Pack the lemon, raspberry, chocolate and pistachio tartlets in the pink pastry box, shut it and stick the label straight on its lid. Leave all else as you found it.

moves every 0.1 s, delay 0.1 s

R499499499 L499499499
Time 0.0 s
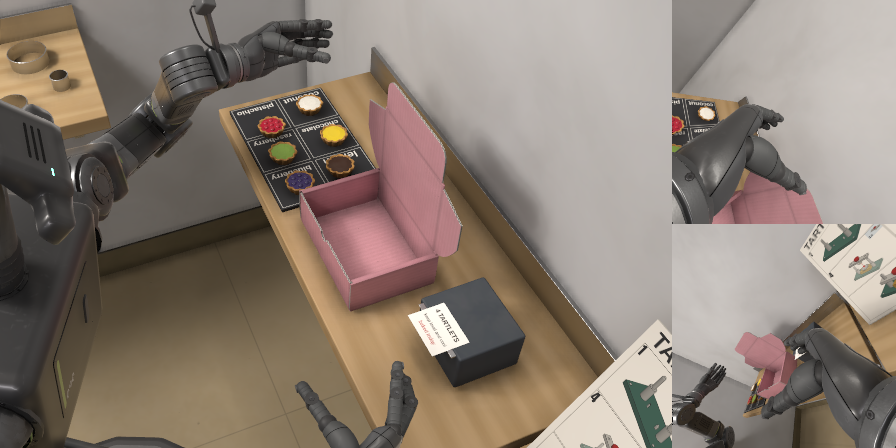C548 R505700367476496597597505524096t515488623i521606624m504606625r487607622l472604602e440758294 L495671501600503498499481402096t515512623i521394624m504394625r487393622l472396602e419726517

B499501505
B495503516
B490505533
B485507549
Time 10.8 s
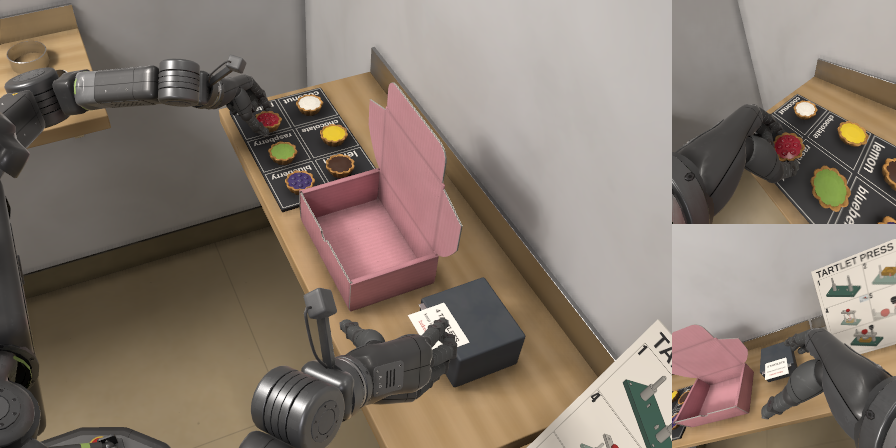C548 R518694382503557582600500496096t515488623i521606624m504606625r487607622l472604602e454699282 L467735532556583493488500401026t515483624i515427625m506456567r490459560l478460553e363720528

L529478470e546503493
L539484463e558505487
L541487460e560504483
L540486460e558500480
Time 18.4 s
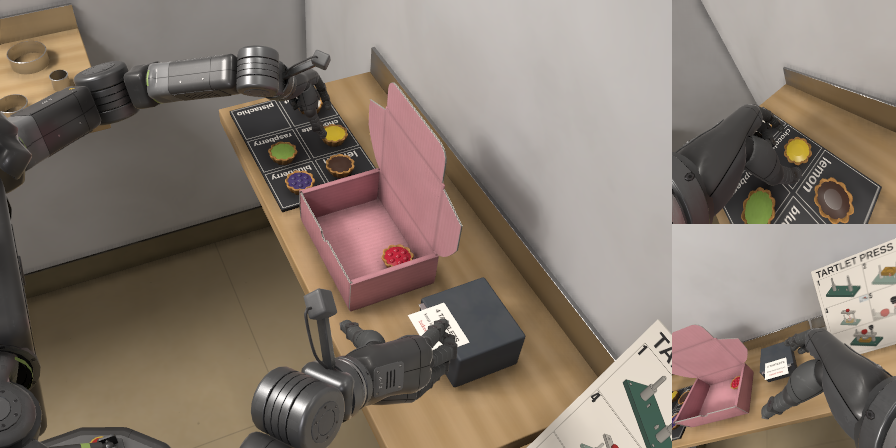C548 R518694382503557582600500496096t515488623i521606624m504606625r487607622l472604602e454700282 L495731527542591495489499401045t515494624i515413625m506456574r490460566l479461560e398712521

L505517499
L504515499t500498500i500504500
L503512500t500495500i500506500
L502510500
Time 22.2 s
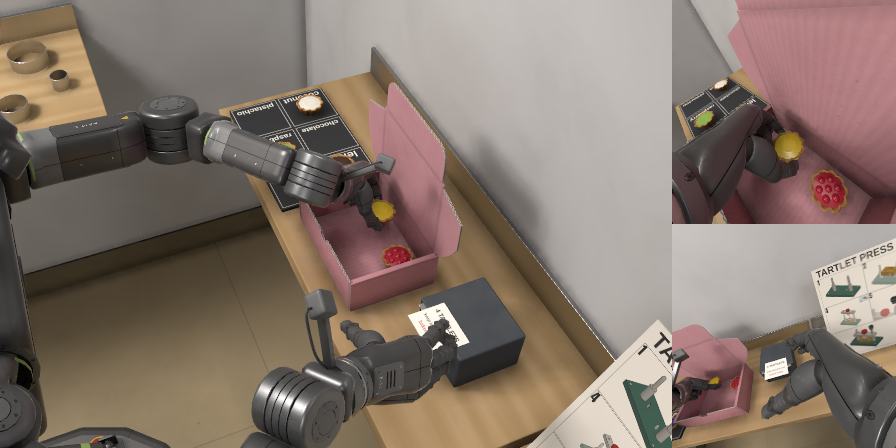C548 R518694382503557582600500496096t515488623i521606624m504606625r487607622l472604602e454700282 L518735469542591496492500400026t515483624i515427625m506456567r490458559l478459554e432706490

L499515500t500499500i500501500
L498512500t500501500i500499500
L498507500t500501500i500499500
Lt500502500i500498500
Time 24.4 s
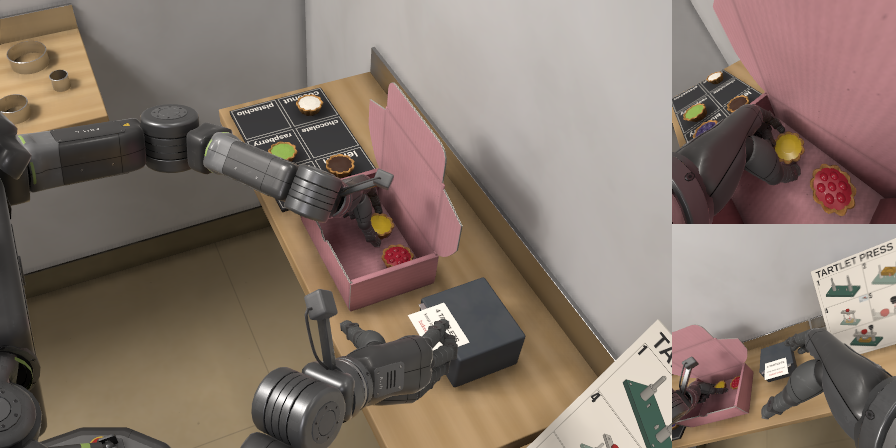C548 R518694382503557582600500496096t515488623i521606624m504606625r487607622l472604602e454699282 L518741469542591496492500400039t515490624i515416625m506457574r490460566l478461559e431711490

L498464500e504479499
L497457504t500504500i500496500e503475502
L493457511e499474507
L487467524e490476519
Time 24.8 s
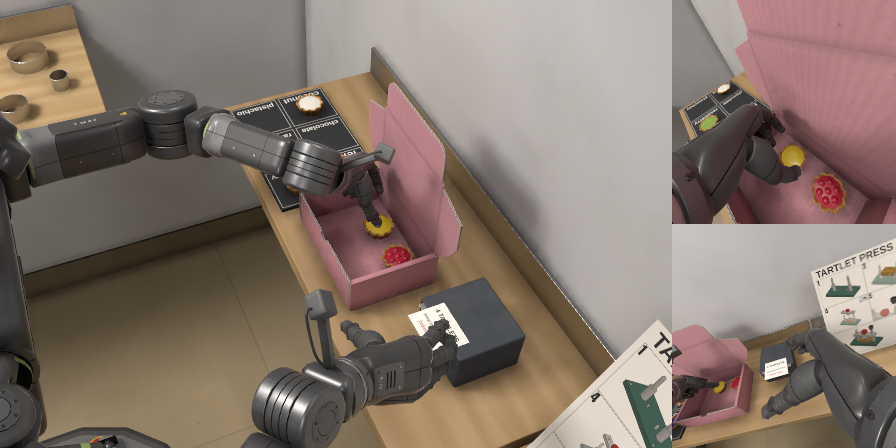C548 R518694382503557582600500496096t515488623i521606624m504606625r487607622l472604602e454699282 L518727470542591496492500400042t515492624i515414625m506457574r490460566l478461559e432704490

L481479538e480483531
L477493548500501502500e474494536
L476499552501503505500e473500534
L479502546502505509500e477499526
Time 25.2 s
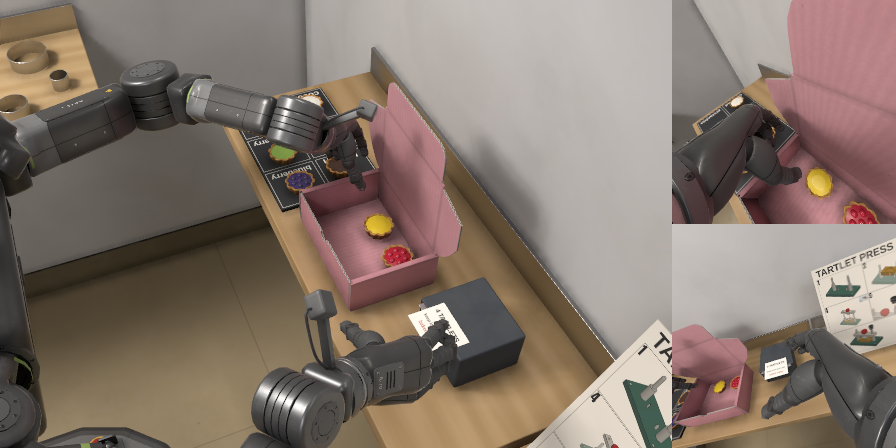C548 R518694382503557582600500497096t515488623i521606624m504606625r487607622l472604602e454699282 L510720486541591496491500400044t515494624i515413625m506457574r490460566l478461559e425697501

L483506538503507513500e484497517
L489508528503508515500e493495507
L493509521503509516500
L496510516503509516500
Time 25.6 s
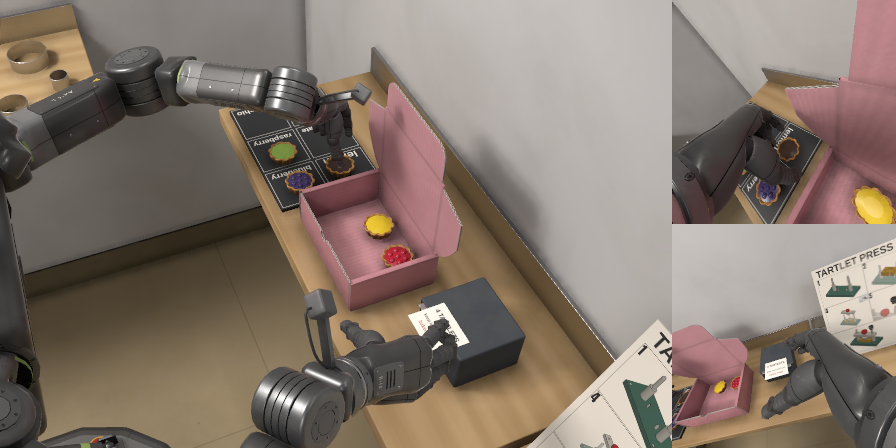C548 R518694382503557582600500496096t515488623i521606624m504606625r487607622l472604602e454700282 L504723500523597496481501402044t515494624i515413625m506457574r490460566l478461559e418696509

L497510512503509515500
L498507509503507512500
L498505507502505509500
L498502504502503505500
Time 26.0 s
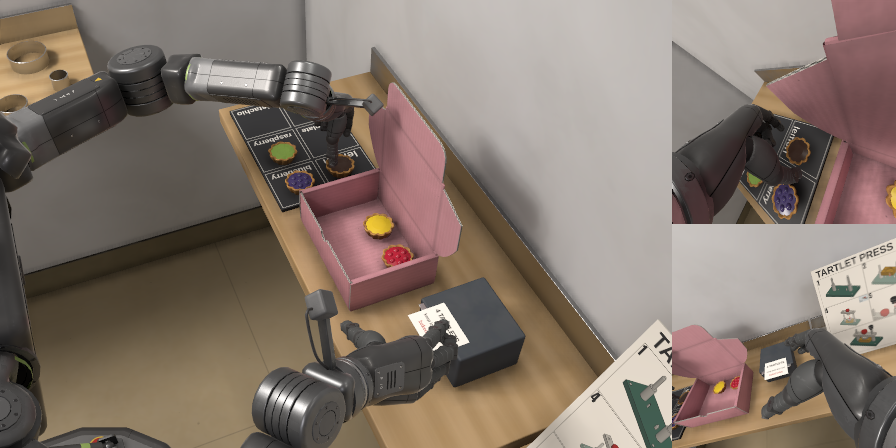C548 R518694382503557582600500496096t515488623i521606624m504606625r487607622l472604602e454699282 L502727505503600499470500405044t515494624i515413625m506457574r490460566l478461559e419695508

L498501502501501502500
hold
L499499501500500500500
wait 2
L499505500
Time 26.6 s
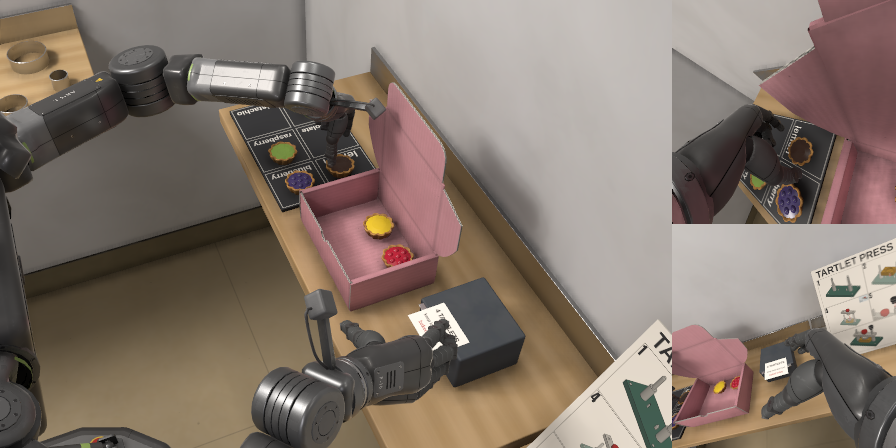C548 R518694382503557582600500496096t515488623i521606624m504606625r487607622l472604602e454699282 L502728505500600500468500405044t515494624i515413625m506457574r490460566l478461559e420694507

L499511501
L499516501
L499517502
L499517501
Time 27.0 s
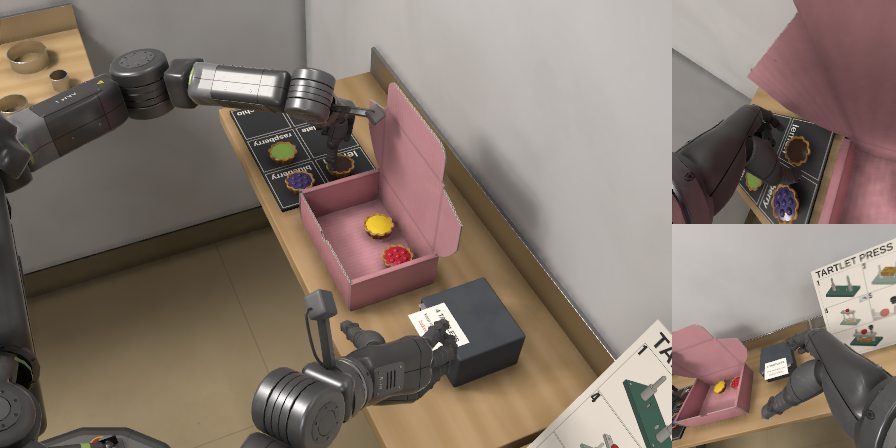C548 R518694382503557582600500496096t515488623i521606624m504606625r487607622l472604602e454699282 L502732506500600500468500405044t515494624i515413625m506457574r490460566l478461559e420696507

L499516500t500497500i500503500
L499513500t500494500i500505500
L498511500i500505500
L499506501t500498500
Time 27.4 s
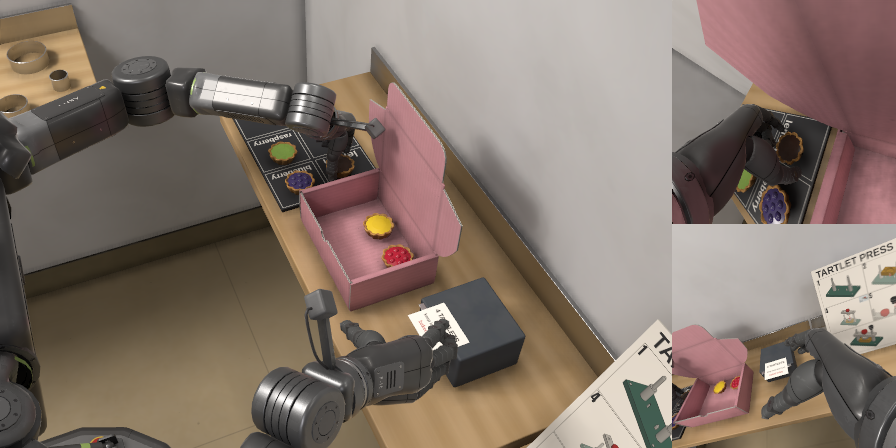C548 R518694382503557582600500496096t515488623i521606624m504606625r487607622l472604602e454699282 L502739506500600500468500405040t515491624i515415625m506457574r490460566l478461559e419700507

Lt500495500i500506500m500500498r500500498l501500498
Lt500501500i500501500m500500501r500500501l501500500
Lt500496500i500505500m500500499r500500499l501500500
Lt500499500i500502500m500500501r500500501l500500501
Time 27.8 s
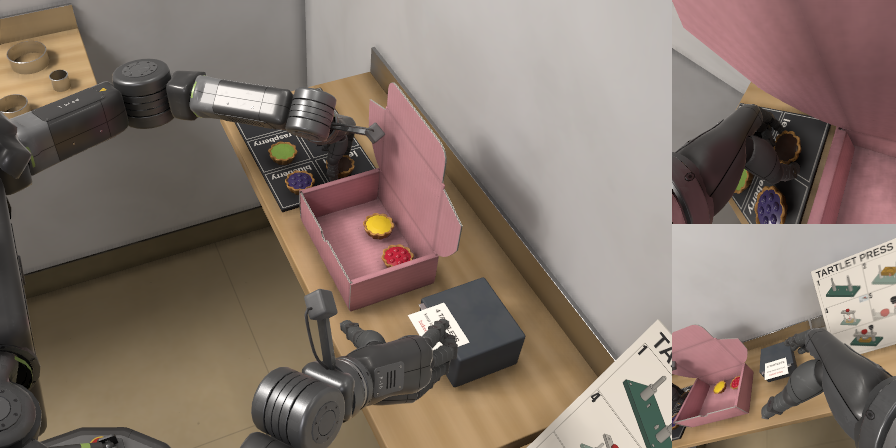C548 R518694382503557582600500496096t515488623i521606624m504606625r487607622l472604602e454699282 L502741506500600500468500405034t515487624i515420625m506457574r490460565l479461559e419701507

Lt500496500i500505500
Lt500496500i500505500r500500501
Lt500496500i500505500
Lt500499500i500501500
Lt500495499i500505499m500500498r500500498l500500499
Lm500500497r500500497l500500497
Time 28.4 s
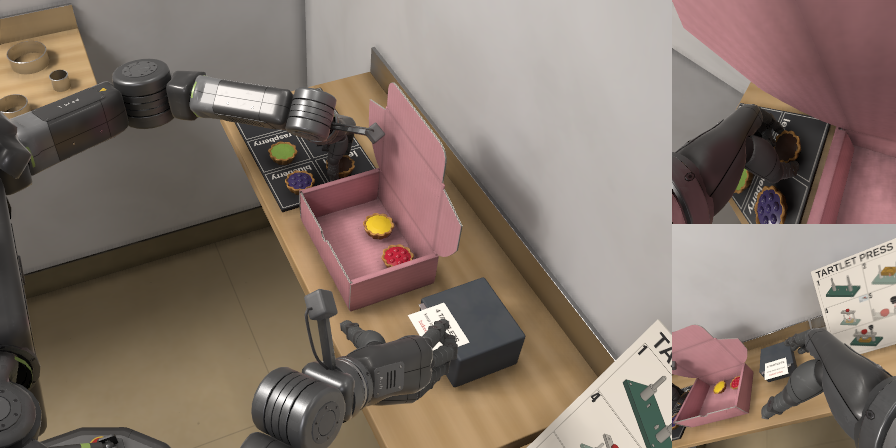C548 R518694382503557582600500496096t515488623i521606624m504606625r487607622l472604602e454699282 L502741506500600500468500405029t515484624i515425626m506457574r490460566l479461559e419701507

Lt500494499i500506499m500500497
Lm500500497r500500497l501499498
Lm500500497r500500497l501499498
Lt500495500i501506500m500500497l501499498
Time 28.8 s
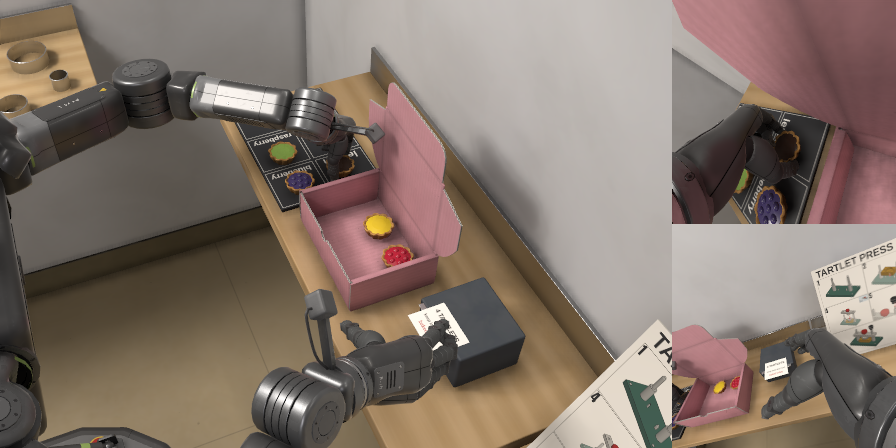C548 R518694382503557582600500496096t515488623i521606624m504606625r487607622l472604602e454699282 L502741506500600500468500405026t515483624i515426625m506457570r490460562l479460556e419701507

hold
Lt500494500m500499498r500499498l500500498
L498495500e501494500
L498487500
L499476499
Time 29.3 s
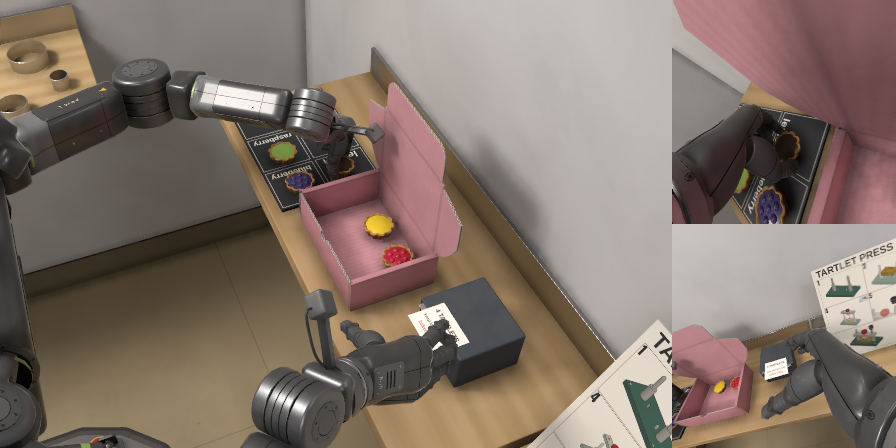C548 R518694382503557582600500496096t515488623i521606624m504606625r487607622l472604602e454699282 L502740506500600500468500405026t515482624i515427626m506456567r490459559l479459554e419700507

L501468495
L503463486
L506460475
L507466464
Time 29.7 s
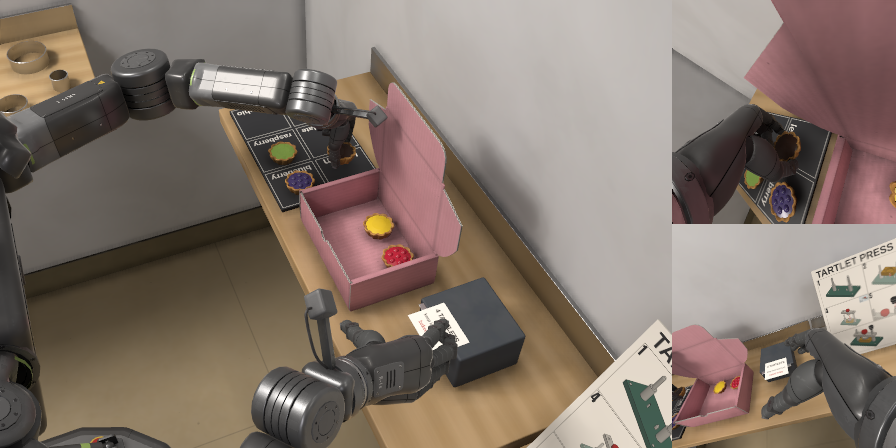C548 R518694382503557582600500496096t515488623i521606624m504606625r487607622l472604602e454699282 L503729503500600500468500405025t515482624i515427626m506456567r490459559l479460553e421695506

L507478453e521486473
L507490448e520490471
L506495444e519485469
L506498445t500494499i500507498r500499500e516479468
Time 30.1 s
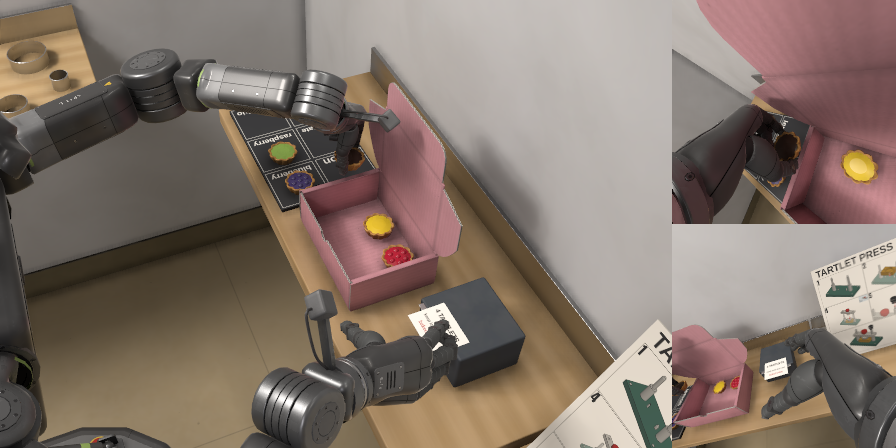C548 R518694382503557582600500496096t515488623i521606624m504606625r487607622l472604602e454699282 L507720485500600500468500405025t515481624i515427626m506456567r490459559l479460553e429689496

L505499445e515474465
L505499446e514476462
L505500446e515487459
L505509454e513499464
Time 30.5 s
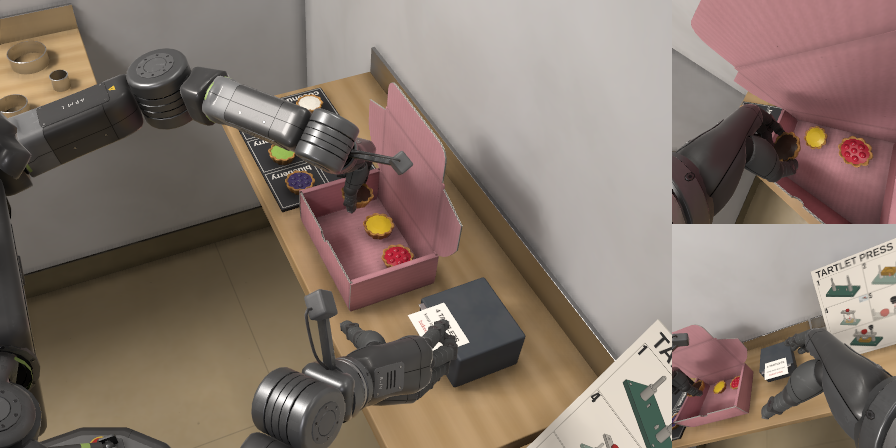C548 R518694382503557582600500496096t515488623i521606624m504606625r487607622l472604602e454699282 L509719463500600500468500405024t515481624i514428625m506456567r490458559l479460553e435680482

L503523469
L501533485
L499538495
L498533499
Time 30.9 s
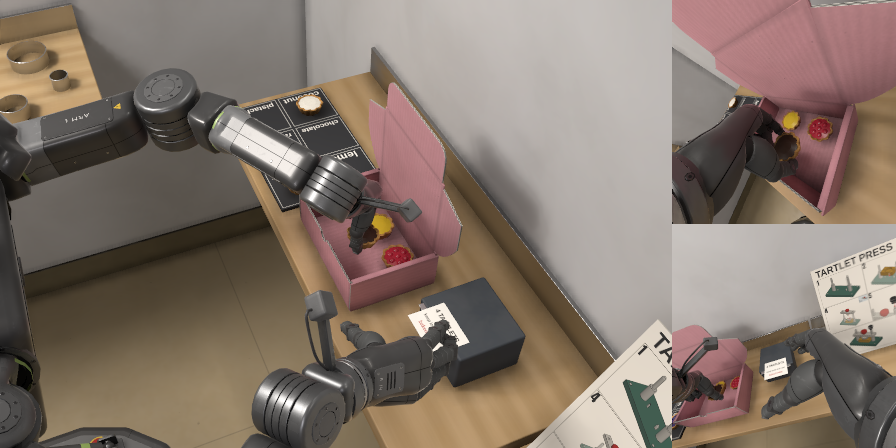C548 R518694382503557582600500496096t515488623i521606624m504606625r487607622l472604602e454700282 L511728449500600500468500405024t515481624i514429625m506456567r490458559l479460553e439682472

L498525500
L499517500t500497500i501503500
L499514501t500501500i500500501
L499509501i500499500
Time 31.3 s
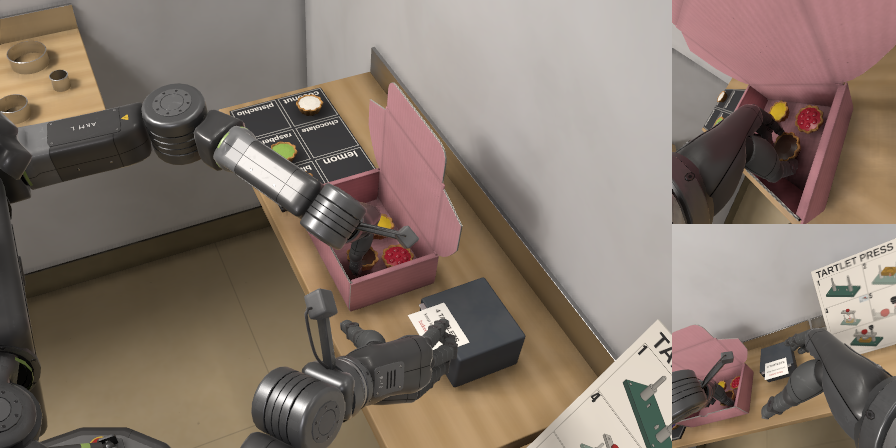C548 R518694382503557582600500496096t515488623i521606624m504606625r487607622l472604602e454700282 L511739448500600500468500405024t515481624i515428625m506456567r490458559l479460553e440689473

L498504501t500502500i500499500
Lt500502500i500498499
Lt500503500i500497500
Lt500506500i500493500m500501503r500500502l500500502
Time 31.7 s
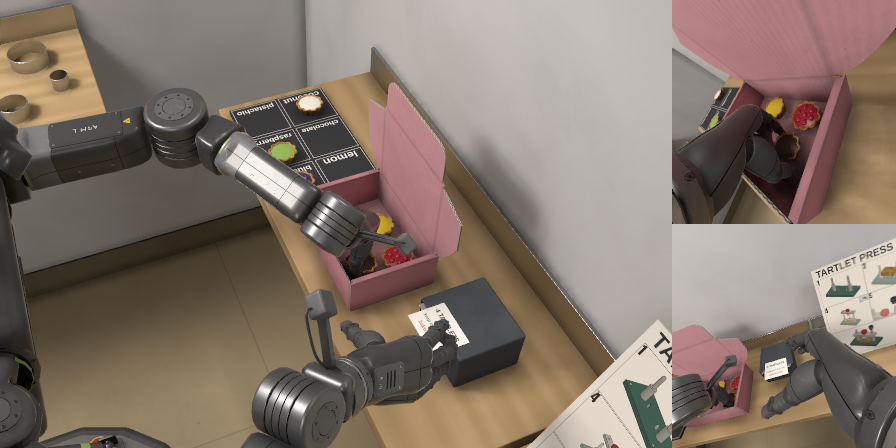C548 R518694382503557582600500496096t515488623i521606624m504606625r487607622l472604602e454700282 L511742448500600500468500405027t515483624i515426625m506456567r490458559l479460553e440691473

Li500493500m500501505r500502503l500501504
Lt500503500i500495500m500500505r500502504
Lm500500504r500502503l500501504
Lt500501500i500498500m500500503r500500502l501501502
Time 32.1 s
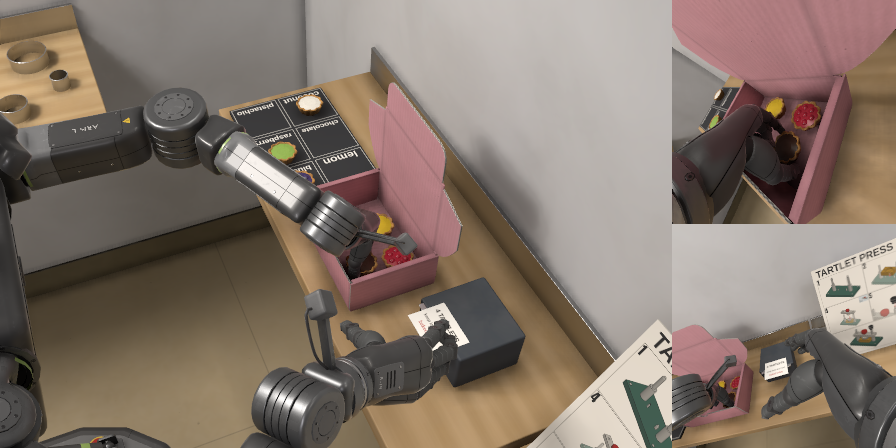C548 R518694382503557582600500496096t515488623i521606624m504606625r487607622l472604602e454700282 L511742448500600500468500405036t515489624i515419625m506456571r490460562l478460557e440691473

Li500498500r500500502l500500502
hold
Lr500500502l500500501
L499497501
L499490501t500501500
L499481500
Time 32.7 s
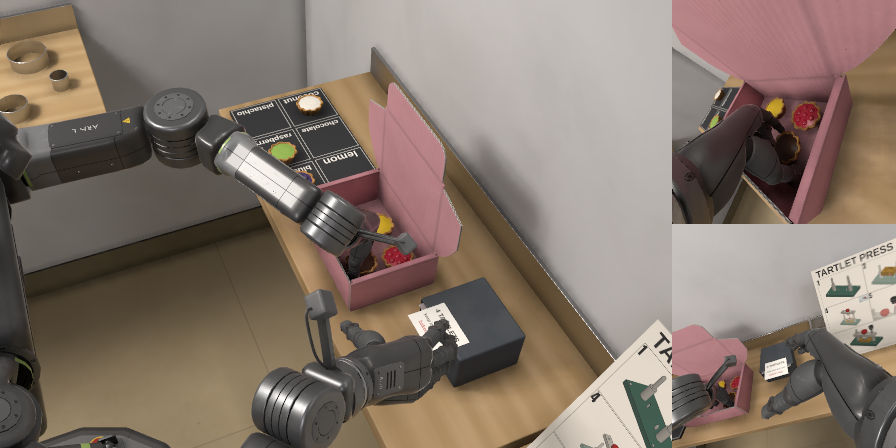C548 R518694382503557582600500496096t515488623i521606624m504606625r487607622l472604602e454700282 L511742448500600500468500405038t515490624i515417625m506456574r490460566l478461560e440691473

L499468500e499481496
L498458502t500502500i500497500e498474496
L497456512t500504500i500495500
L495463525
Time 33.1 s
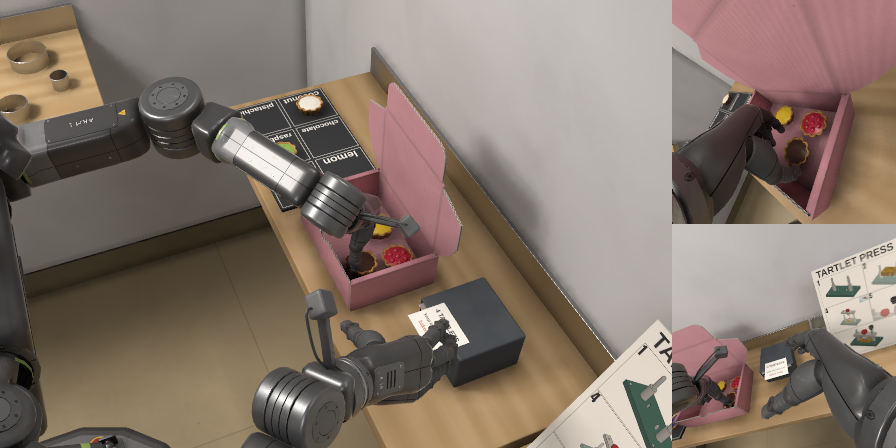C548 R518694382503557582600500497096t515488623i521606624m504606625r487607622l472604602e454699282 L511730449500600500468500405039t515491624i514416625m506456574r490460566l478461560e439684472

L494477542
L493489553
L492497558
L490498558e480498537
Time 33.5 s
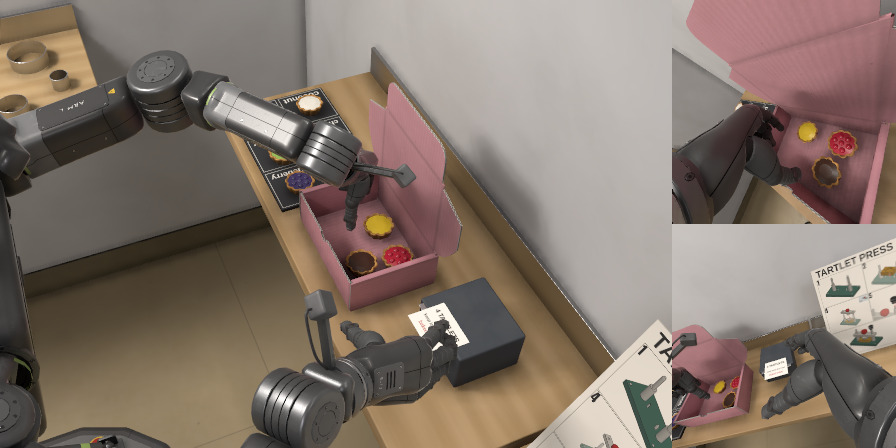C548 R518694382503557582600500496096t515488623i521606624m504606625r487607622l472604602e454699282 L509720463500600500468500405045t515494624i514412625m506456574r490460566l478461560e434679482

L486499557
L482500556
L475503553
L469506549
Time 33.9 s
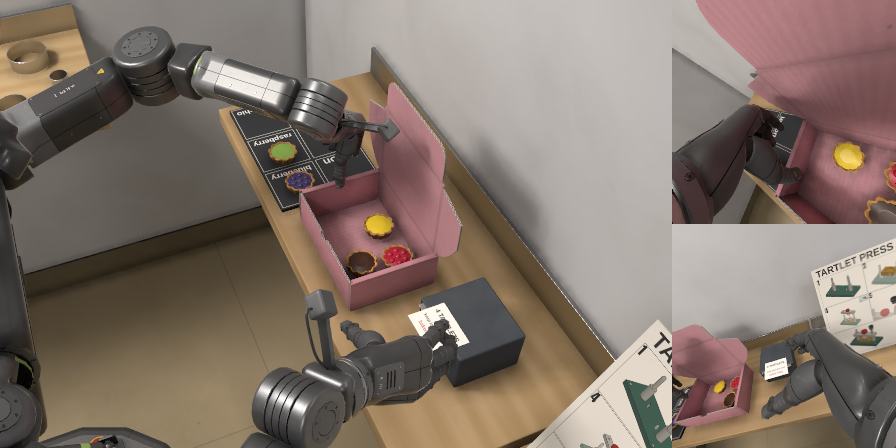C548 R518694382503557582600500496096t515488623i521606624m504606625r487607622l472604602e454700282 L505720486500600500468500405045t515494624i514412625m506456574r490460566l478461560e425679498

L462508544e462506539
L458510539e459503536
L455511532
L456512527
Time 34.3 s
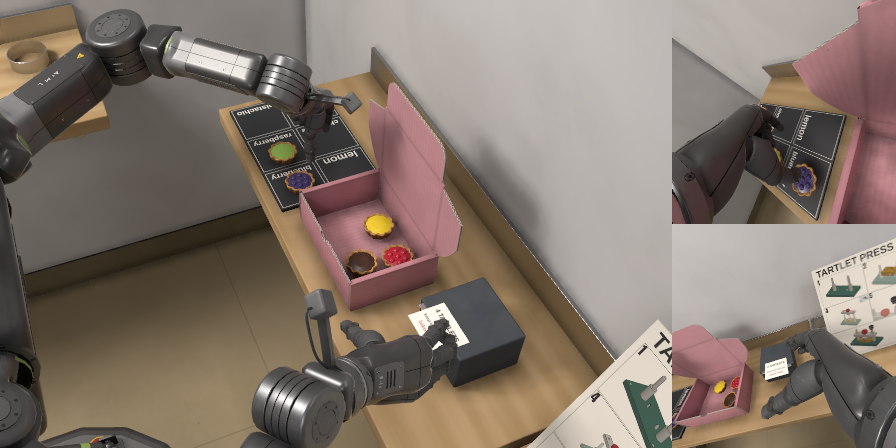C548 R518694382503557582600500497096t515488623i521606624m504606625r487607622l472604602e454699282 L491724504500600500468500405045t515494624i514412625m506456574r490460566l478461560e410682514

L465510519
L476506513
L488502506
hold
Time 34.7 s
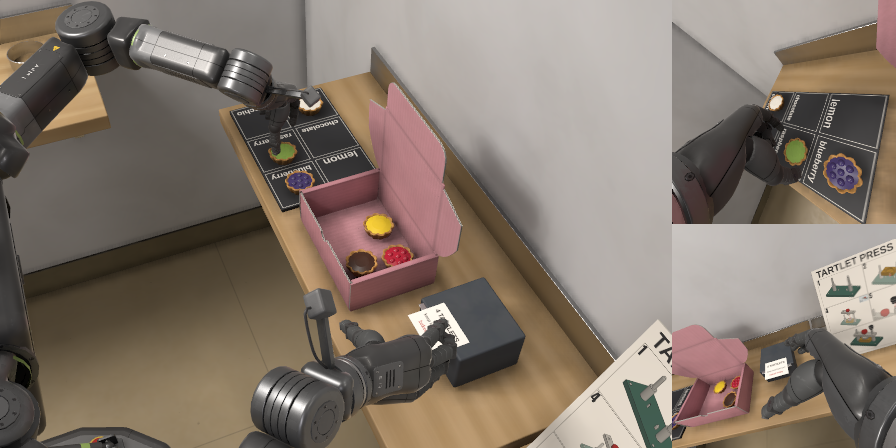C548 R518694382503557582600500496096t515488623i521606624m504606625r487607622l472604602e454699282 L476728513500600500468500405045t515494624i514412625m506456574r490460566l478461560e396684523

L499499500
hold
hold
L499504501
L499510502
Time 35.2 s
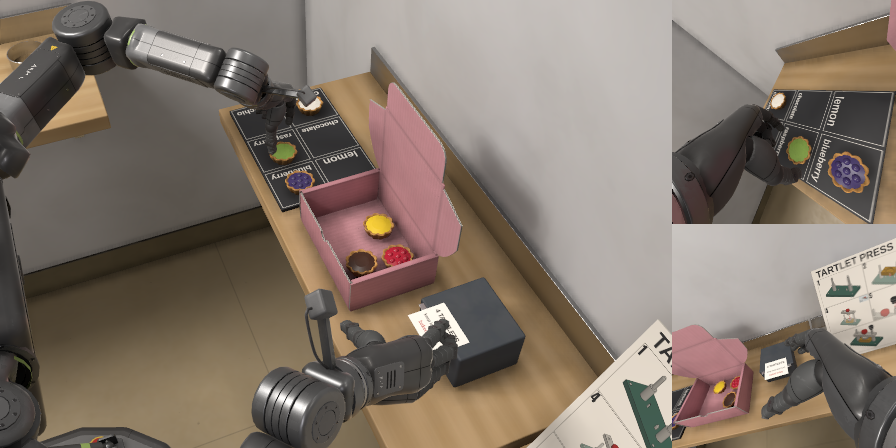C548 R518694382503557582600500496096t515488623i521606624m504606625r487607622l472604602e454699282 L476728513500600500468500405045t515494624i514412625m506456574r490460566l478461560e395685523

L500516502
L500518502
L499517501
L498516501t500497500i500504500
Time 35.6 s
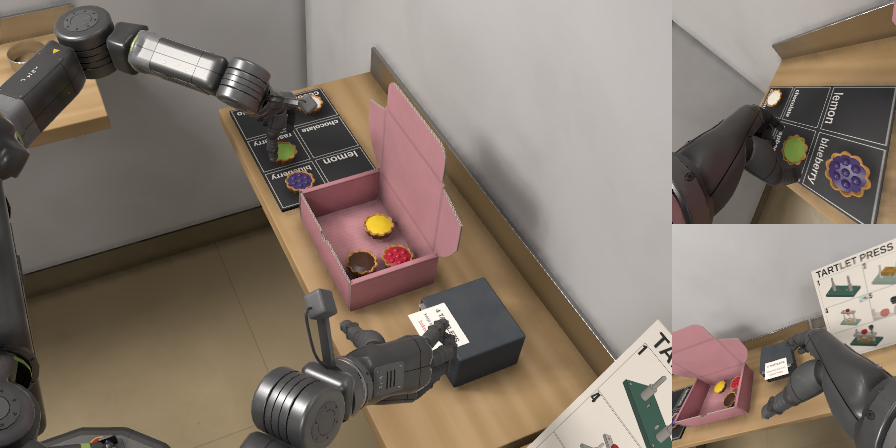C548 R518694382503557582600500496096t515488623i521606624m504606625r487607622l472604602e454699282 L476734514500600500468500405045t515494624i514412625m506456574r490460566l478461560e395687524

L499513501t500495500i500506500
L499511501i500506500
L499506500t501499500i501502500
L499502500t501495500i501506500m500500499r500499498l501500498
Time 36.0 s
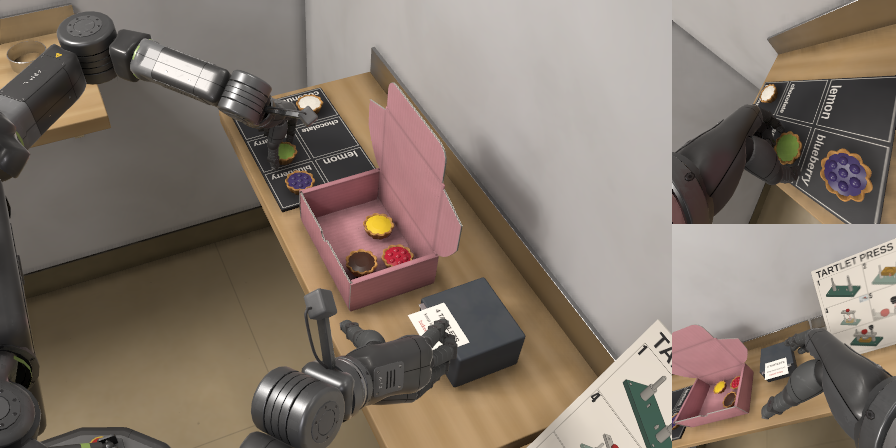C548 R518694382503557582600500496096t515488623i521606624m504606625r487607622l472604602e454699282 L476740514500600500468500405038t515490624i515417625m506456574r490460566l478461560e395690524

L499499500t500499500i500501500m500500501r500499500l501500500
Lt500498500i500503500m500500501
Lt500495500i500506500m500500498r500500498l500499499
Lt500496500i500505500m500500499r500500501l500500501
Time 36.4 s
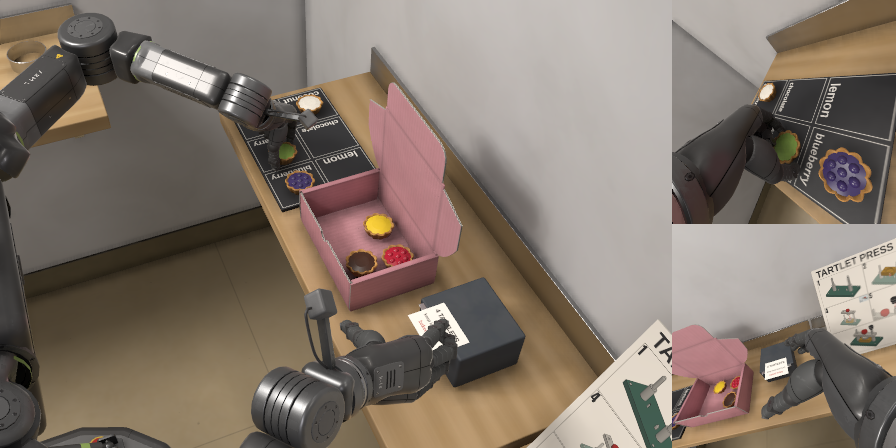C548 R518694382503557582600500496096t515488623i521606624m504606625r487607622l472604602e454699282 L476741514500600500468500405034t515487624i515421625m506457575r490459566l479461559e395691524

Lt500496500i500504500m500500501l500500501
Lt500499500i500501500m500500501l500500501
Lt500495499i500505499m500500499r500500498l500500498
Lm500500497
Lt500494500i500506500m500500497r500500497l500500497
Li501505500m500500497r500500497
